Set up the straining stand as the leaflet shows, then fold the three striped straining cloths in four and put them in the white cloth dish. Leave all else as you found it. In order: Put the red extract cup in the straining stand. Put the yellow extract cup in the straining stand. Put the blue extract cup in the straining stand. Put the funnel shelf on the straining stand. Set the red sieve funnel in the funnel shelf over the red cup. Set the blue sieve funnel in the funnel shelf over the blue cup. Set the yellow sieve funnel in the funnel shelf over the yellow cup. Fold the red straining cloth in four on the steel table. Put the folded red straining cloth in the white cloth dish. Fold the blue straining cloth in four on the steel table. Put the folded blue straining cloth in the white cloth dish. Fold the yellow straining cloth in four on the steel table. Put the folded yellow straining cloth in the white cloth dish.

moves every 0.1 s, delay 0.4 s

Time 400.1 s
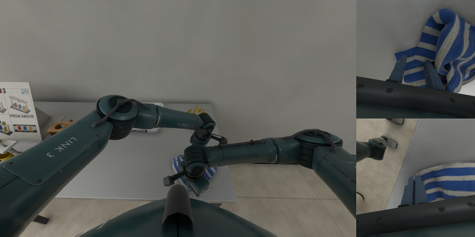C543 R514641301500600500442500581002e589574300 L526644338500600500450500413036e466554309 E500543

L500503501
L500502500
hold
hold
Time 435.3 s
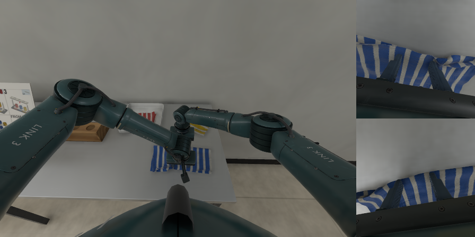C543 R506646352500600495600500494056e561567309 L505646327501598521400500507056e445547313 E500543

R500502500499500500496 L500503500500499500495
hold
hold
hold
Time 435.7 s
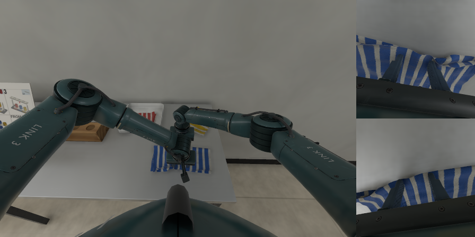C543 R506646352500600495600500494051e561567309 L505646327501598521400500507051e445547313 E500543

R500502499500501500496 L499503500500500500496
hold
hold
hold
R501502500500500500495 L499503500500500500496
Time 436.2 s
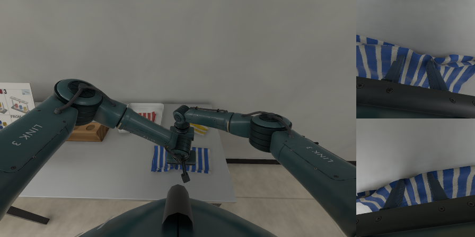C543 R506646352500600495600500494047e561567309 L505646327501598521400500506046e445547313 E500543

hold
hold
hold
R500502500499500500496 L499503500499500500495
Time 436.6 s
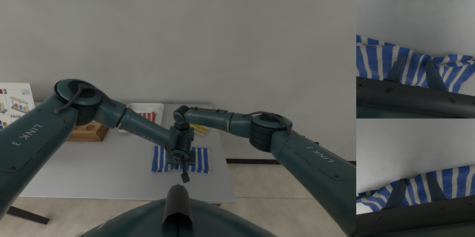C543 R506646352500600495600500493039e561567309 L505646327501598521400500506039e445547313 E500543

hold
hold
hold
R501502499500500500496 L500503500500500500496
hold
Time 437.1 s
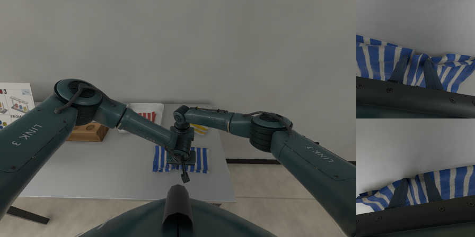C543 R506646352500600495600500493034e561567309 L505646327501598521400500507034e445547313 E500543

hold
hold
R500502500499500500495 L499503500500500500495
hold
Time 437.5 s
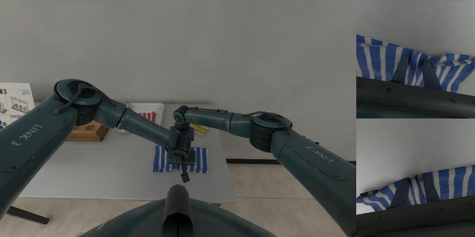C543 R506646351500600495600500493030e561567309 L505646327501598521400500507030e445547313 E500543

hold
hold
R500502500500500500496 L499503500499500500496
hold
hold
